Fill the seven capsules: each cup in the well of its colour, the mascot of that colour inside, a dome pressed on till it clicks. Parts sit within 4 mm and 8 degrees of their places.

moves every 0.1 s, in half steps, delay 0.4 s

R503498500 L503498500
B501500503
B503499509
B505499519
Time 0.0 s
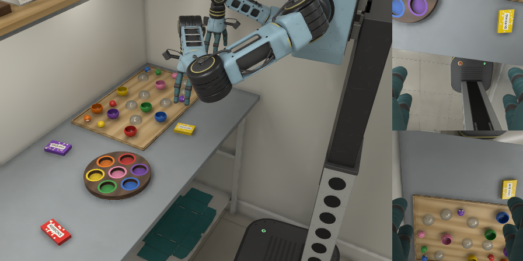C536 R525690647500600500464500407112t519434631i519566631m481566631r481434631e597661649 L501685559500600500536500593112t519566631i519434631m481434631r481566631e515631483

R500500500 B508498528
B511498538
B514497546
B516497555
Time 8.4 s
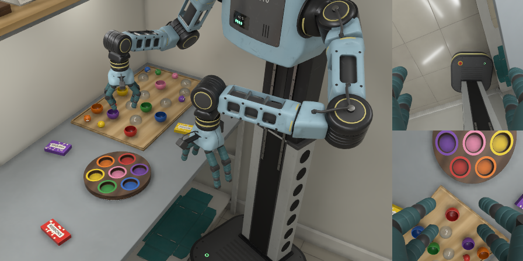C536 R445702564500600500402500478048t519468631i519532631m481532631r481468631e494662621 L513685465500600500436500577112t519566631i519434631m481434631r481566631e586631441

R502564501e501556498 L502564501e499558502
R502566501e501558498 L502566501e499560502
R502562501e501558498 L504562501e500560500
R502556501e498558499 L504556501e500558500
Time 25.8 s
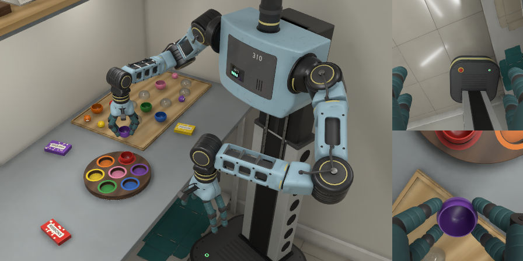C536 R441743578500600501402500479033t519475631i519524631m481524631r481475631e492693637 L513727465500600500436500577112t519566631i519434631m481434631r481566631e586673441

R553498381
R544498401
R535498424
R523498450
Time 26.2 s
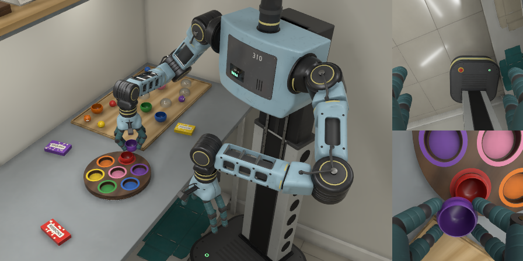C536 R451743555500600501402500479033t519475631i519524631m481524631r481475631e487701621 L513727465500600500436500577112t519566631i519434631m481434631r481566631e586673441

R514498473
hold
hold
hold
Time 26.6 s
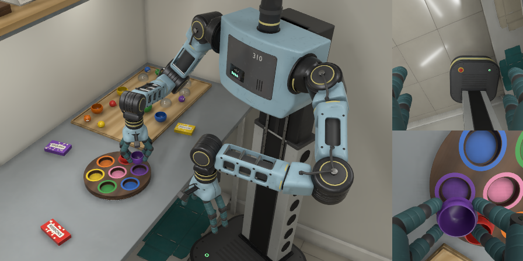C536 R457743541500600501402500479033t519475631i519524631m481524631r481475631e486704610 L513727465500600500436500577112t519566631i519434631m481434631r481566631e586673441

hold
R500514500
R500528500
R501542498
R503544500
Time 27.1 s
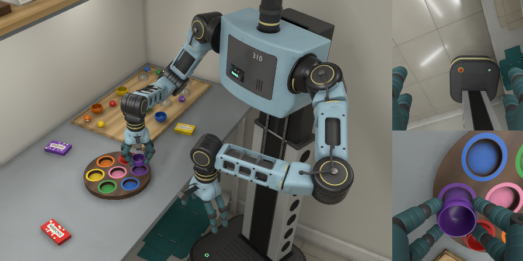C536 R458743540500600500402500479033t519475631i519524631m481524631r481475631e486705609 L513727465500600500436500577112t519566631i519434631m481434631r481566631e586673441

R503538500
R502528501
R502516501
R502508501
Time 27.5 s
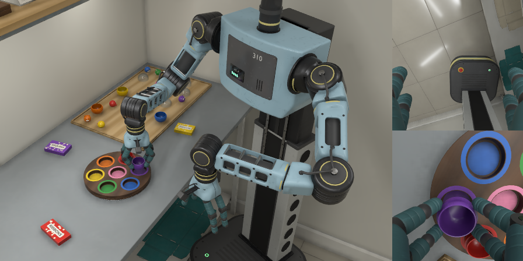C536 R458748540500600500402500479033t519475631i519524631m481524631r481475631e487705609 L513727465500600500436500577112t519566631i519434631m481434631r481566631e586673441

hold
hold
hold
Rt500502499i500497499m500496499r500503499
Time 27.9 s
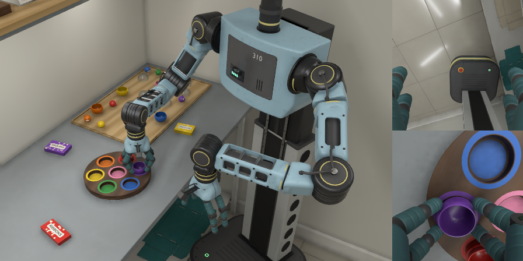C536 R458751539500600500402500479033t519475631i519524631m481524631r481475631e488705609 L513727465500600500436500577112t519566631i519434631m481434631r481566631e586673441

Rt500499500i500501500m500501500r500501500
Rt500498500i500502500m500502500r500498500
Rt500496500i500504500m500504500r500496500
Rt500494500i500507500m500508500r500493500
Rt500494500r500493500
Rt500497500m500505500r500497500
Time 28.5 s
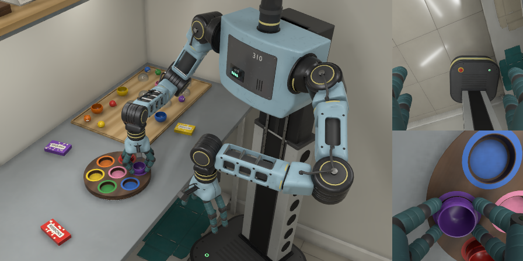C536 R458752540500600500402500479035t519474631i519525631m481525631r481474631e488706609 L513727465500600500436500577112t519566631i519434631m481434631r481566631e586673441

Rm500502500
R502490501
R502474501
R503464510
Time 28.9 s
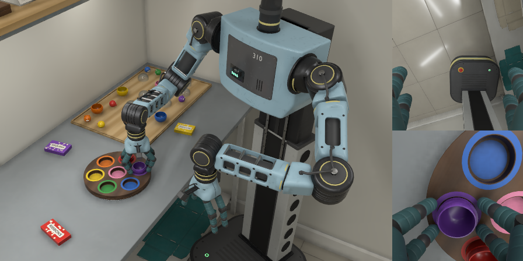C536 R458752539500600500402500479047t519468631i519532631m481532631r481468631e488706609 L513727465500600500436500577112t519566631i519434631m481434631r481566631e586673441

R504468522
R509478546
R513488571
R516494598
R520498620
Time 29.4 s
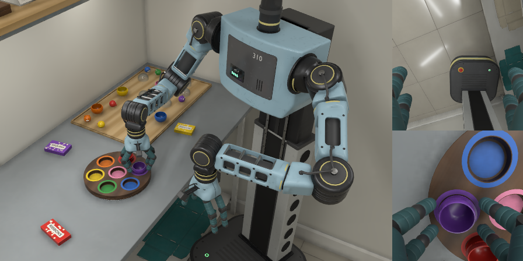C536 R458749540500600500402500479048t519468631i519532631m481532631r481468631e487705609 L513727465500600500436500577112t519566631i519434631m481434631r481566631e586673441

R524500635
R526500642
R527498645
R527498645
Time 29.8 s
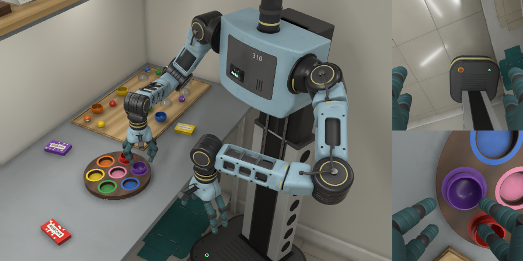C536 R459746548500600500402500479048t519468631i519532631m481532631r481468631e489703618 L513727465500600500436500577112t519566631i519434631m481434631r481566631e586673441

R527498645
R525500643
R524498645e622432556
R525498648e643458524
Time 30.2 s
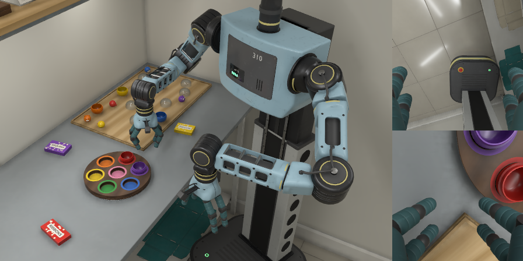C536 R462746570500600499402500479048t519468631i519532631m481532631r481468631e498694638 L513727465500600500436500577112t519566631i519434631m481434631r481566631e586673441

R524498645e649480494
R524500635e637498473
R522500614e612508464
R519502587e582516461
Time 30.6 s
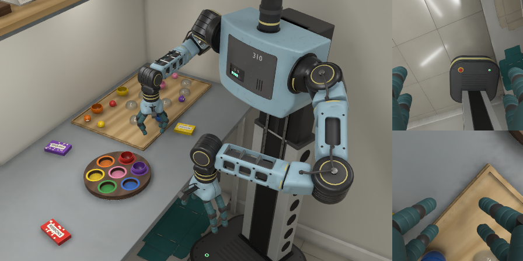C536 R466746592500600499402500479048t519468631i519532631m481532631r481468631e514682652 L513727465500600500436500577112t519566631i519434631m481434631r481566631e586673441

R514502559e555516468
Re531512478
R506502516
hold
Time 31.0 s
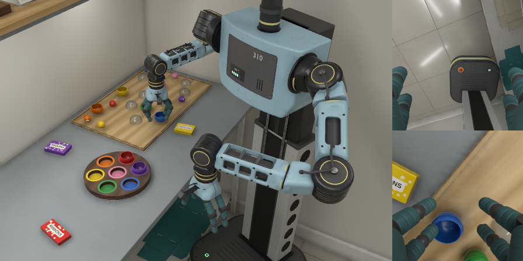C536 R469746614500600499402500478048t519468631i519532631m481532631r481468631e538680649 L513727465500600500436500577112t519566631i519434631m481434631r481566631e586673441

hold
hold
R503514500e505516486
R503528500500498500500e509530474
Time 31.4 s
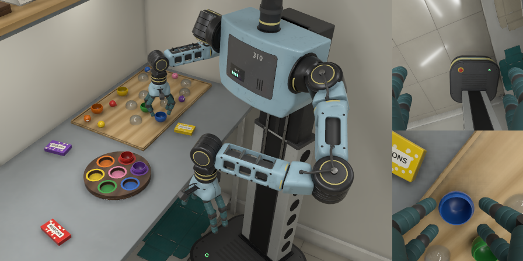C536 R470746620500600500402500479048t519468631i519532631m481532631r481468631e542681646 L513727465500600500436500577112t519566631i519434631m481434631r481566631e586673441

R503534500e512536467
R503530500e509530470
R503520500e507520480
hold
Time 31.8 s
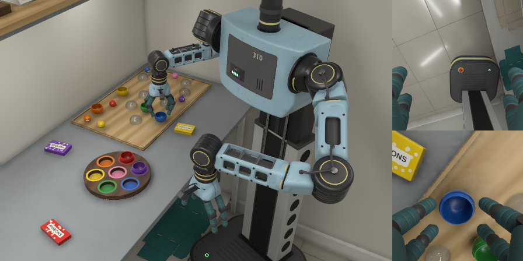C536 R471747620500600500402500479048t519468631i519532631m481532631r481468631e542682646 L513727465500600500436500577112t519566631i519434631m481434631r481566631e586673441

hold
hold
hold
Rt500511500i500489500m500489500r500511500
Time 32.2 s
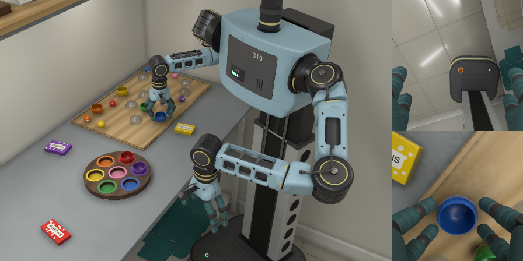C536 R471752620500600500403500478048t519468631i519532631m481532631r481468631e544687641 L513727465500600500436500577112t519566631i519434631m481434631r481566631e586673441

Rt500503500i500495499m500495499r500505499
Rt500503500i500496500m500496500r500504500
Rt500499500i500495500m500498500r500505500
Ri500496500m500500501r500499500
Ri500499500m500501500r500499500
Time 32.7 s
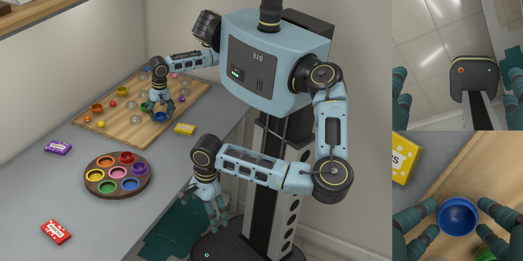C536 R471752620500600500402500478036t519474631i519527631m481527631r481473631e544687640 L513727465500600500436500577112t519566631i519434631m481434631r481566631e586673441

Rt500503500i500496499m500495499r500505499
Rt500505499i500494498m500492498r500508498
R502492501t500503500i500495499m500494499r500507499e503504492
R502480501t500503499i500495499m500495499e507512483
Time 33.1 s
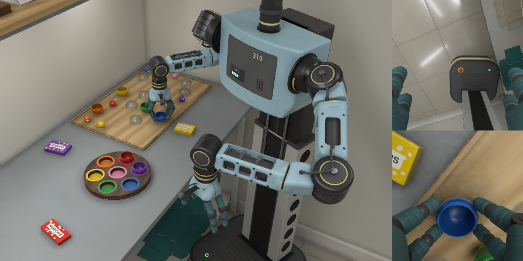C536 R471752620500600500402500478036t519473631i519525631m481527631r481473631e544687641 L513727465500600500436500577112t519566631i519434631m481434631r481566631e586673441

R502464501i500495499e510514480
R501452498m500495499r500506499 L502500501
R500452493
R498462482t500503500i500494499m500494499r500507499
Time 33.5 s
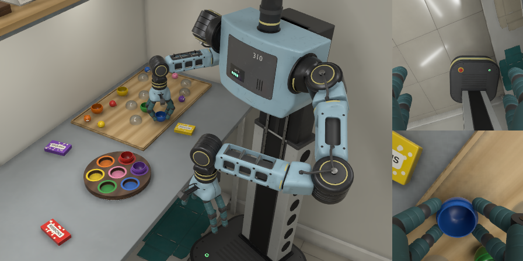C536 R471751620500600500402500478034t519474631i519524631m481525631r481474631e544688640 L513727465500600500436500577112t519566631i519434631m481434631r481566631e586673441

R494476461t500504499i500493498m500493498r500508498
R488488435
R484494410i500493498m500493498e448530497
R480498387e431538493
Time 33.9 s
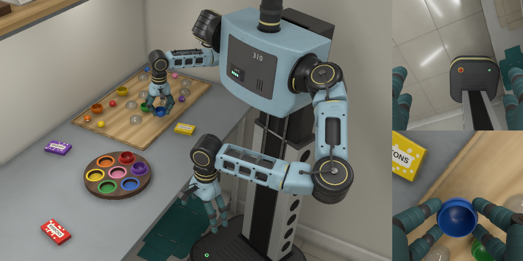C536 R471745619500600500402500478033t519475630i519524631m481525631r481475631e545689638 L513727465500600500436500577112t519566631i519434631m481434631r481566631e586673441

R476498375e418546483
R475498367
R474498364
R474498364
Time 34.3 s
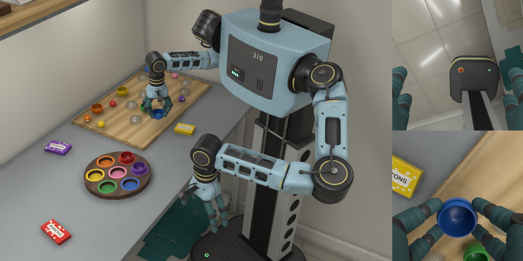C536 R468743607500600501402500478032t519475630i519524630m481524631r481475631e538693638 L513727465500600500436500577112t519566631i519434631m481434631r481566631e586673441

R474498364
R474498364
R474498361
R474498361497500500500
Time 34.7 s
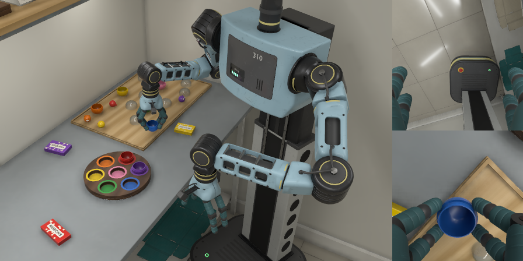C536 R464743586500600501402500478032t519475630i519524630m481524631r481475631e523702631 L513727465500600500436500577112t519566631i519434631m481434631r481566631e586673441

R474498361
R474498361
R474496361
R474496361
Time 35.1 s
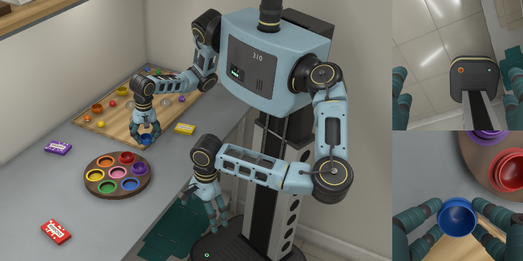C536 R461743567500600501402500478032t519475630i519524630m481524631r481475631e513707622 L513727465500600500436500577112t519566631i519434631m481434631r481566631e586673441

R475496367
R480498377
R483498397
R487498422
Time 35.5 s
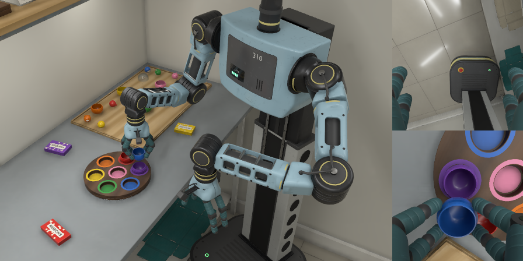C536 R456743543500600501402500478032t519475630i519524630m481524631r481475631e500711600 L513727465500600500436500577112t519566631i519434631m481434631r481566631e586673441

R491498447
hold
hold
hold
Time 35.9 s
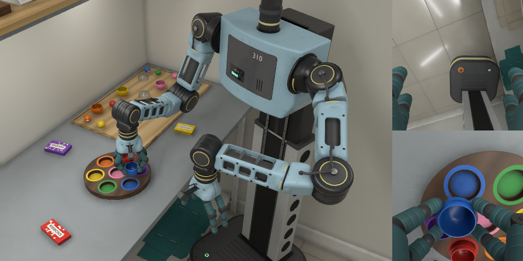C536 R453742526500600501402500478032t519475630i519524630m481524631r481475631e494709586 L513727465500600500436500577112t519566631i519434631m481434631r481566631e586673441

hold
hold
R501514498
R501530498
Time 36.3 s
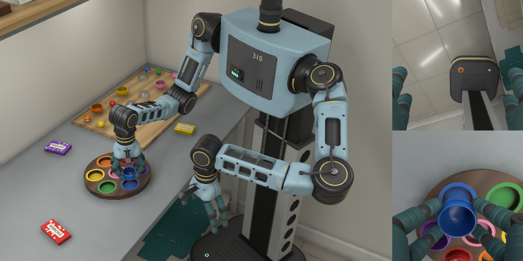C536 R452742522500600500402500478032t519475630i519524630m481524631r481475631e493709583 L513727465500600500436500577112t519566631i519434631m481434631r481566631e586673441

R501542498
R502544501
R502538501
R502528501
R502518501
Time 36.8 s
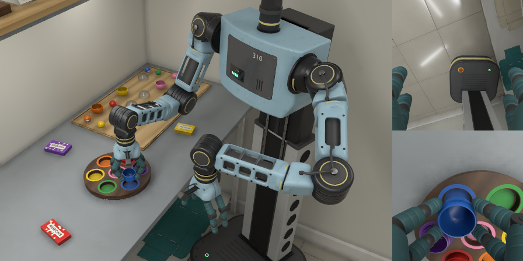C536 R452745521500600500402500478032t519475630i519524630m481524631r481475631e494709583 L513727465500600500436500577112t519566631i519434631m481434631r481566631e586673441

hold
hold
hold
hold
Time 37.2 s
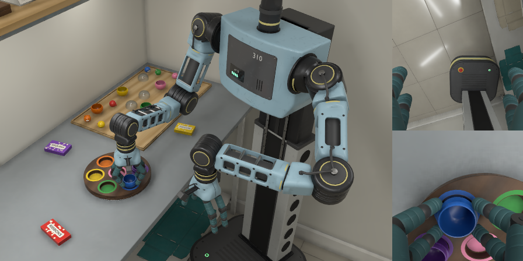C536 R452750521500600500402500478032t519475630i519524630m481524631r481475631e494709584 L513727465500600500436500577112t519566631i519434631m481434631r481566631e586673441

Rt500502500i500497499m500497499r500504499
Rt500499500i500501500m500501500r500501500
Rt500498500i500502500m500502500r500498500
Rt500496500i500504500m500504500r500496500
Rt500494500i500506500m500506500r500494500
Ri500506500m500506500r500493500
Rr500496500
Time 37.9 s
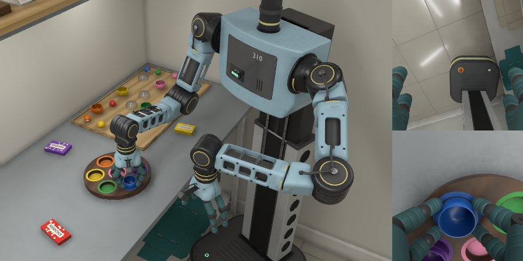C536 R452752521500600500402500478034t519474630i519525630m481525631r481475631e495709584 L513727465500600500436500577112t519566631i519434631m481434631r481566631e586673441

hold
R502490501t500499501i500501501
R502474501i500501501
R501464508
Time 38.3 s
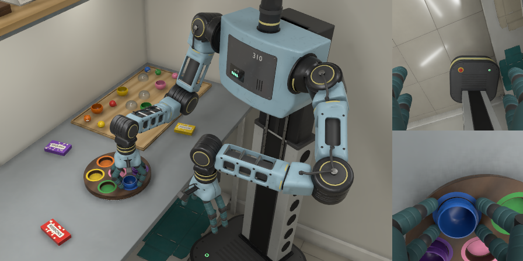C536 R452752521500600500402500478045t519469630i519530630m481531631r481469631e495709584 L513727465500600500436500577112t519566631i519434631m481434631r481566631e586673441

R501466523500496500500
R502478546500492500500
R502488573500490500500
R504496601500490500500
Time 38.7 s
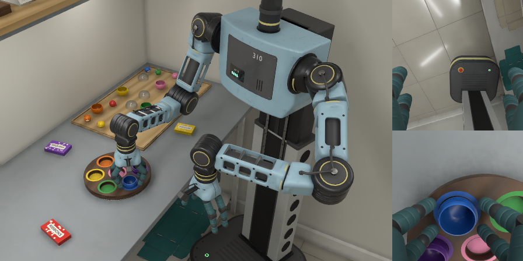C536 R452750521500600500402500478048t519468631i519532631m481532631r481468631e494709584 L513727465500600500436500577112t519566631i519434631m481434631r481566631e586673441

R505498624500490500500
R506500637500490500500
R505500644501488498500
R506500647503488500500
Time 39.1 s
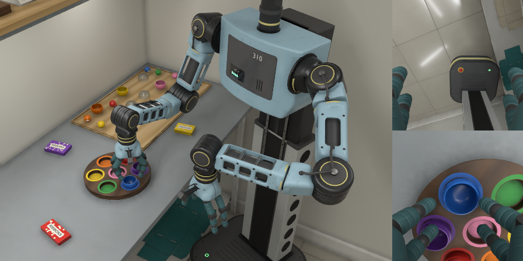C536 R452746528500600499403500474048t519468631i519532631m481532631r481468631e495710588 L513727465500600500436500577112t519566631i519434631m481434631r481566631e586673441

R505500648503488500500
R505498648503490500500
R505498648502490501500
R506498649502490501500
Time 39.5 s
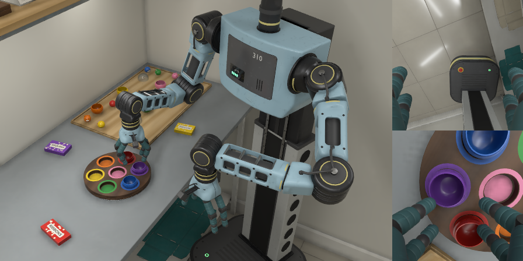C536 R453746549500600499405500469048t519468631i519532631m481532631r481468631e499711605 L513727465500600500436500577112t519566631i519434631m481434631r481566631e586673441

R505500648502490501500
R505500648503488500500
R505500648503488500500
R505498648503488500500
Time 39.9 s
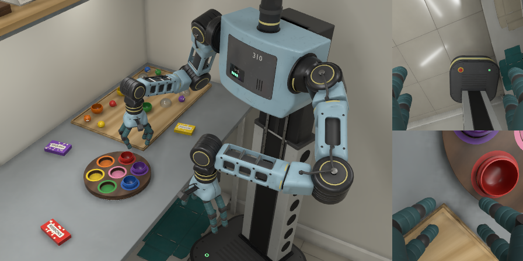C536 R453746575500600499407499463048t519468631i519532631m481532631r481468631e509705626 L513727465500600500436500577112t519566631i519434631m481434631r481566631e586673441

R506498649502490501500
R506500649502490501500
R506500649502490501500
R505500644503490500500
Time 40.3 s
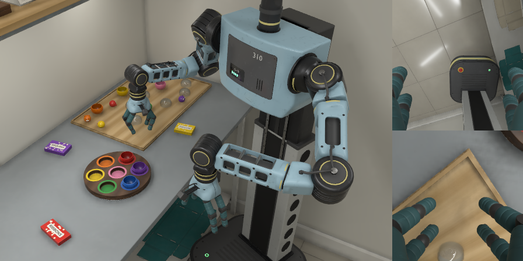C536 R453746597500600499410500457048t519468631i519532631m481532631r481468631e518697638 L513727465500600500436500577112t519566631i519434631m481434631r481566631e586673441

R505498631503490500500
R504500611503490500500
R506500585502490501500
R505500558502492501500
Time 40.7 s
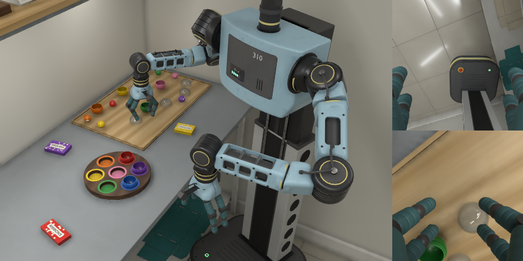C536 R454746620500600499412499452048t519468631i519532631m481532631r481468631e527690645 L513727465500600500436500577112t519566631i519434631m481434631r481566631e586673441

hold
R502498514
hold
hold
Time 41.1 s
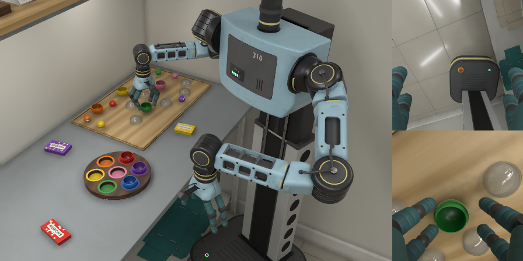C536 R454746635500600500415500447048t519468631i519532631m481532631r481468631e530686647 L513727465500600500436500577112t519566631i519434631m481434631r481566631e586673441

hold
R503514500
R503526500
R503532500
R503528500
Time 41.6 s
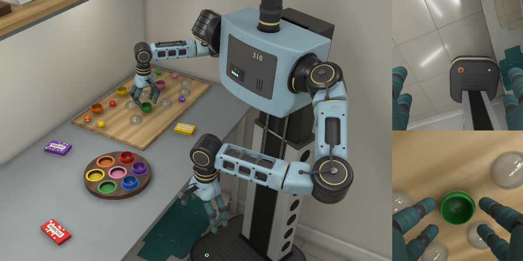C536 R454746637500600500416500446048t519468631i519532631m481532631r481468631e530686647 L513727465500600500436500577112t519566631i519434631m481434631r481566631e586673441

R503520500
R503510500
hold
hold
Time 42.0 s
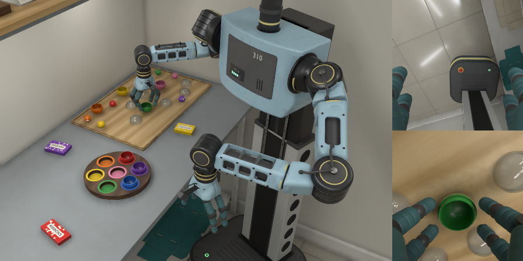C536 R454750637500600500415500447048t519468631i519532631m481532631r481468631e530686647 L513727465500600500436500577112t519566631i519434631m481434631r481566631e586673441

hold
Rt500511500i500489500m500489500r500511500
Rt500503499i500495499m500495500r500505499
Rt500504500i500496500r500504500
Rt500505500i500495500m500496500r500505500
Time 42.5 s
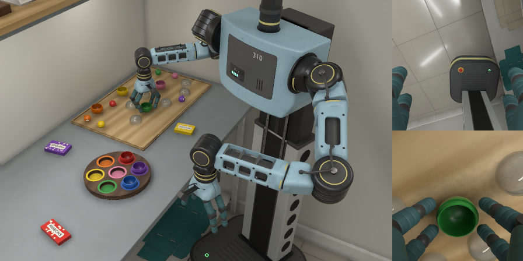C536 R454752637500600500415500447048t519468631i519532631m481532631r481468631e530687647 L513727465500600500436500577112t519566631i519434631m481434631r481566631e586673441

Rt500504500i500496500r500504500
Rt500506498i500491498m500491498r500509498
R502492501i500491497
R502478501500498500500
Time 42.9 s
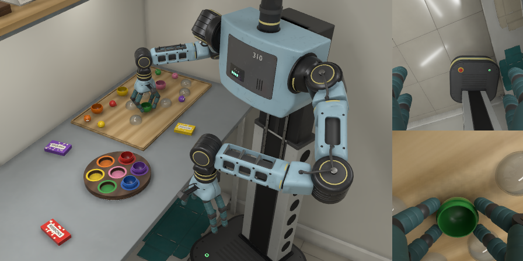C536 R454752637500600500415500447037t519474631i519526631m481527631r481473631e530687647 L513727465500600500436500577112t519566631i519434631m481434631r481566631e586673441

R502462501t500504499
R502450501
R502452494500502500500i500493499
R498460479500506500500
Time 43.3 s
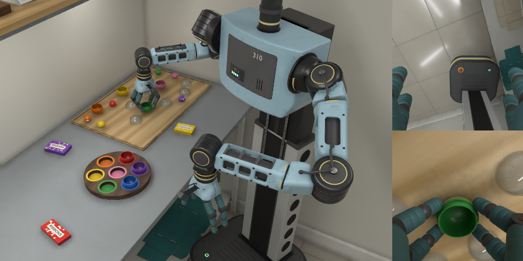C536 R454751637500600500416500446033t519476630i519524631m481525631r481476631e530687647 L513727465500600500436500577112t519566631i519434631m481434631r481566631e586673441

R495476455498508499500
R488486427500510500500
R483494400500510500500
R480496377500510500500
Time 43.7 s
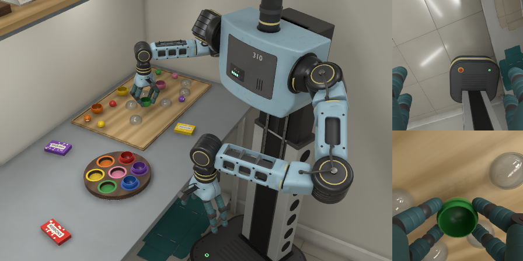C536 R454744636500600500415500447032t519476630i519524631m481524630r481476631e530685648 L513727465500600500436500577112t519566631i519434631m481434631r481566631e585673441

R477498360500510500500
R476498355498510499500
R474498351497510500500
R475498349497512500500
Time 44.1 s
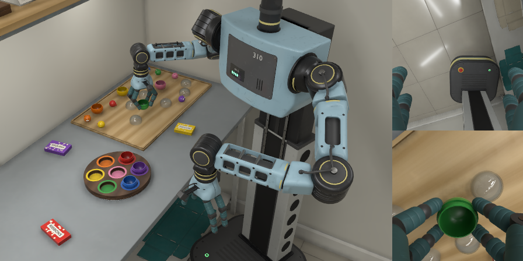C536 R452743625500600500413500451032t519476630i519524631m481524630r481476631e527687647 L513727465500600500436500577112t519566631i519434631m481434631r481566631e585673441

R475496349499512502500
R475496349499512502500
R475498349499510502500
R473498348497510500500
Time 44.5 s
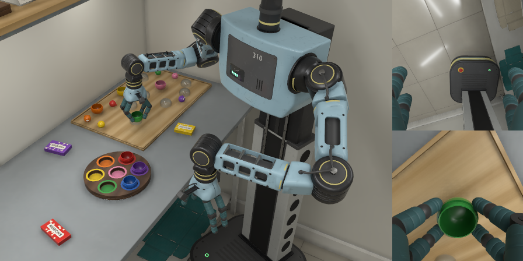C536 R448743600501600500410501456032t519476630i519524631m481524630r481476631e512695640 L513727465500600500436500577112t519566631i519434631m481434631r481566631e586673441

R473498348497510500500
R475496347497510500500
R475496347497510500500
R475496347499510502500
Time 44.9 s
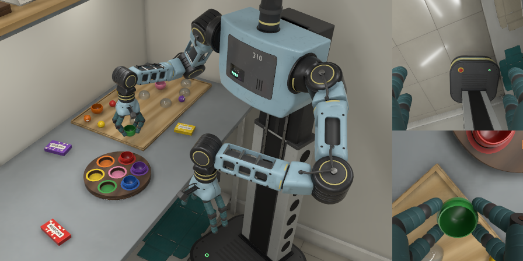C536 R444743579500600501408501461032t519476630i519524631m481524630r481476631e501700632 L513727465500600500436500577112t519566631i519434631m481434631r481566631e586673441

R475496347499510502500
R475498347499510502500
R477496353497510500500
R479496364497510500500
